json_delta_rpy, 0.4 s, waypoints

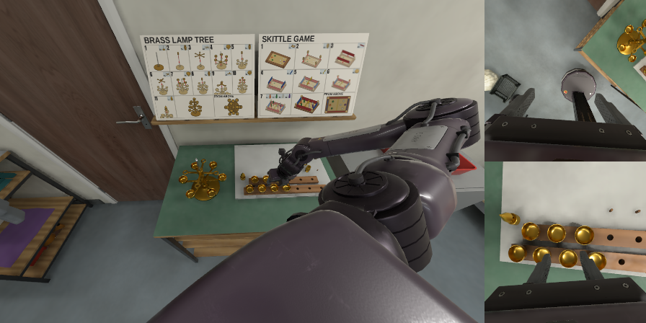R 349 -440 92, 28 -6 -96, -45 -89 -7, 53. L 416 231 503, 0 0 -100, 0 -100 0, 110. Base. Head -39 50. Camera 114 -50 752, 50 -40 -77, -62 -78 0

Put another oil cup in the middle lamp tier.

{"right": {"position": {"x": -44.7, "y": -46.3, "z": -11.2}, "rotation": {"roll": -1.9, "pitch": 5.1, "yaw": -13.6}}, "left": {"position": {"x": 0.0, "y": -0.1, "z": 0.0}}}
